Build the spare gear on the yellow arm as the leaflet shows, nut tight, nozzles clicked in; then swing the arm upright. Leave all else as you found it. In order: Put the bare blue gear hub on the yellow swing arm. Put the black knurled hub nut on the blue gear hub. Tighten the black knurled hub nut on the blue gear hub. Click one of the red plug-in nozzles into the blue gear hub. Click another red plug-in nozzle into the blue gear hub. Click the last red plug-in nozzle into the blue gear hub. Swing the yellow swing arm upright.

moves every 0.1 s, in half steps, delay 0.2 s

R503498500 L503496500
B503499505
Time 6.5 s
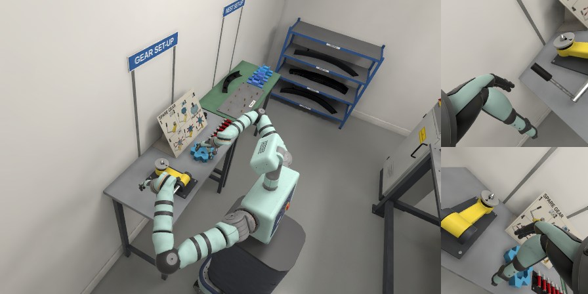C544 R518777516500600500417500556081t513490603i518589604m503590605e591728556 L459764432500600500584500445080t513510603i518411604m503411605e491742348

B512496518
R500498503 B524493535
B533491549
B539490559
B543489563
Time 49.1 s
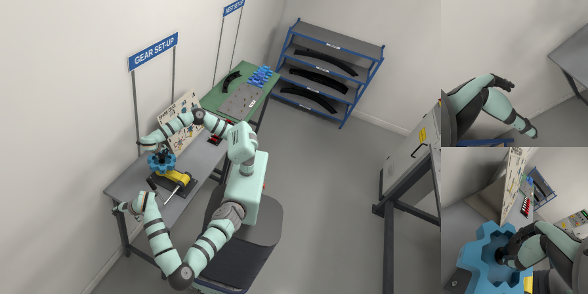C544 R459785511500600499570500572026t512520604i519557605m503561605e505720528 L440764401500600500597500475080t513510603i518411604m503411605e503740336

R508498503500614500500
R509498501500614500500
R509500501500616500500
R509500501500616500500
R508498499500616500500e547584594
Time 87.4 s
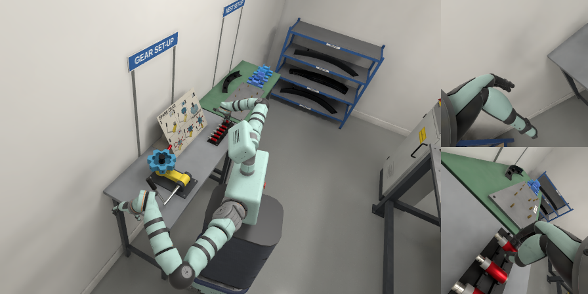C544 R555807638499600497554503584013t514529604i517555604m503554605e598727581 L440764401500600500597500475080t513510603i518411604m503411605e503741336

R420468420483568507500
R417468416483572510500
R420468412486572512500
R421466411490572515500
R424466410491574516500e456496504
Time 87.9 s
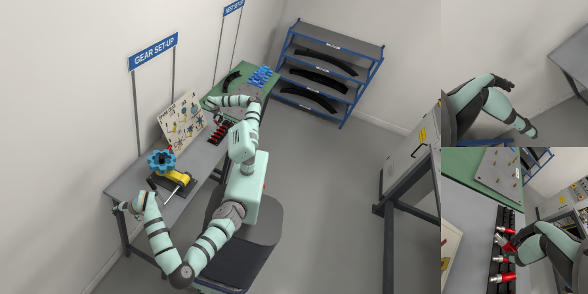C544 R534799616484598489592519534013t514529604i517555605m504554605e584728585 L440764402500600500597500475080t513510603i518411604m503411605e503741336

R425464409494574515500e458490500
R424462406498574513500
R425462404501574513500
R428462404502576511500
R429462402503576509500
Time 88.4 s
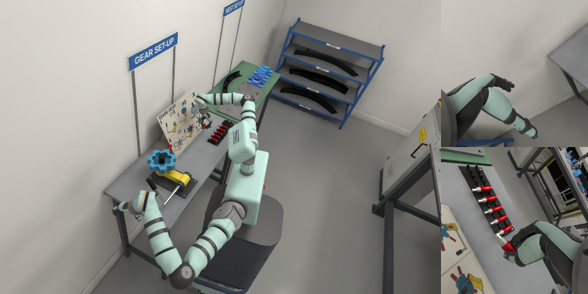C544 R514791593468595502591531474013t514529604i517555605m504554605e576726585 L440764401500600500597500475080t513510603i518411604m503411605e503741336

R431460400505576506500
R428462401507578505500
R425466404506578502500t500522491m500489495
R422470409504576501500
R416478417503576500500
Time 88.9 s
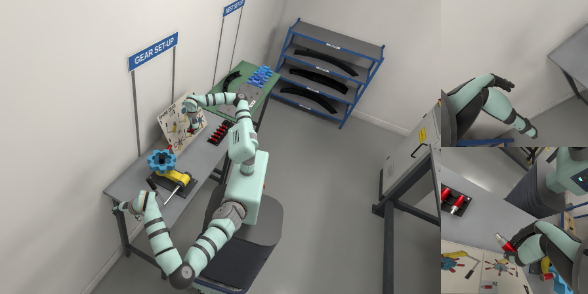C544 R492780565478592534544540419013t514529604i517555605m503554605e560725583 L440764401500600500597500475080t513510603i518411604m503411605e503741336

R411488425501578498500e405498465
R404498435498578499500
R397510448497576500500
R391522461494576501500
R390532469493574503500
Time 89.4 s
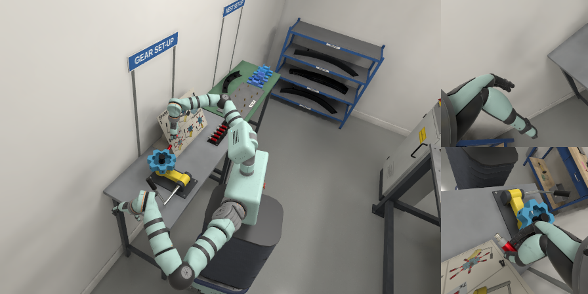C544 R470778548506591541486541410013t514529604i517554605m503554605e540725576 L440764401500600500597500475080t513510603i518411604m503411605e503741336

R388538478494572505500
R402538480494564505500t499522491
R426536480495550507500
R459532481498534506500
R491528482499516504500
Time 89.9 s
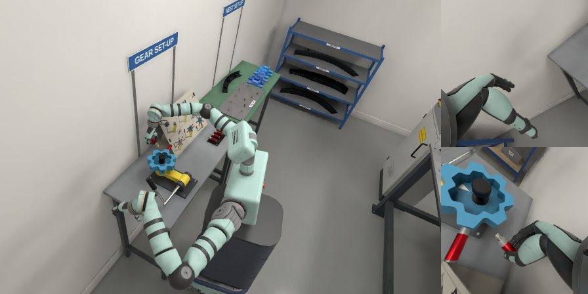C544 R441788539528593522431536437013t513528604i517554605m503554605e515736558 L440764401500600500597500475080t513510603i518411604m503411605e503740336

R505518486499506504500
R506506495
hold
hold
hold
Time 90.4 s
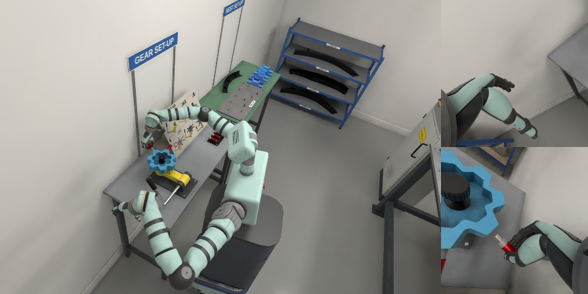C544 R439793536528594520426534443013t512528604i517554605m503554605e514738558 L440764401500600500597500475080t513510603i518411604m503411605e503740336

hold
R504498501
R505498503
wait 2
Ri501489497
hold
